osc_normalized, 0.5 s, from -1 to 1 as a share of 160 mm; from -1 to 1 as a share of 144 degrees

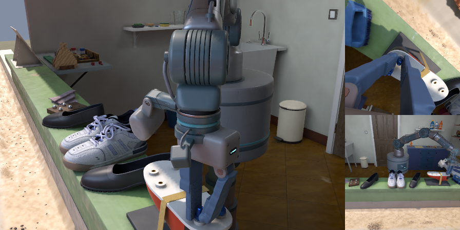R 667 335 143, -1 -1 -100, -3 -100 1, 13. Base. Camera 1060 598 470, -74 -59 -33, -62 79 -1

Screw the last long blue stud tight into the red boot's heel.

[-0.014, 0.005, 0.001, -0.001, -0.002, -0.132, 0.79, 0.000, 0.000, 0.000]
